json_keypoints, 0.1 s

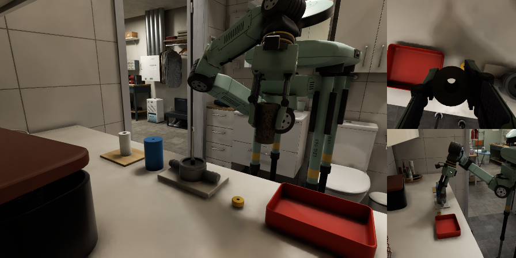R 680 170 203, 37 12 -92, 30 -95 0, 36. Base. Camera 1092 362 297, -69 -67 -26, -70 72 0
{"arm": {"points": [635.8, 155.5, 314.0, 672.0, 196.3, 203.4, 688.8, 142.7, 203.4]}, "base": [0.0, 0.0, 0.000]}

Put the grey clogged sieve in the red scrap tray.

{"arm": {"points": [630.2, 198.3, 285.5, 663.3, 240.4, 175.4, 683.1, 195.7, 175.1]}}
